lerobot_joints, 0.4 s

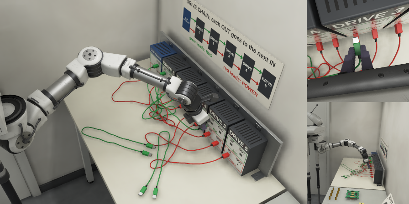R joints -31 105 99 84 -86 -69 -59, 900 -107 114, 40 1 -92, 5 -100 1, 14. Torso joints 611. Base. Camera 337 -820 1053, 32 66 -68, 90 -43 1
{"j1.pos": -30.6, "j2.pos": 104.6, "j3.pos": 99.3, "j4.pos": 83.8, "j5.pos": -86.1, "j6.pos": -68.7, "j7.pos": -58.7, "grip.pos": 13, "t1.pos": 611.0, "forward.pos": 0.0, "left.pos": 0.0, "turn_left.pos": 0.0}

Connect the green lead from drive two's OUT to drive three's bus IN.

{"j1.pos": -28.4, "j2.pos": 103.6, "j3.pos": 99.4, "j4.pos": 78.7, "j5.pos": -86.9, "j6.pos": -70.0, "j7.pos": -55.9, "grip.pos": 0, "t1.pos": 611.0, "forward.pos": 0.1, "left.pos": 0.0, "turn_left.pos": 0.0}
